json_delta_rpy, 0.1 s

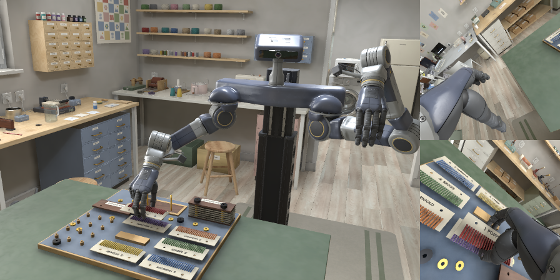R 561 -302 904, 1 0 -100, 100 -1 1, 54, tips 15 12 124, 24 82 126, 6 81 125, -10 42 57, -22 41 52. L 442 322 1212, 0 0 -100, -100 0 0, 96, tips 15 12 123, 21 -106 124, 4 -106 125, -13 -107 122, -28 -104 102. Base. Camera 1509 271 1482, -90 -34 -29, -36 93 3

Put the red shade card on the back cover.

{"right": {"position": {"x": -21.3, "y": -0.8, "z": 5.4}, "grip": 0.41}}
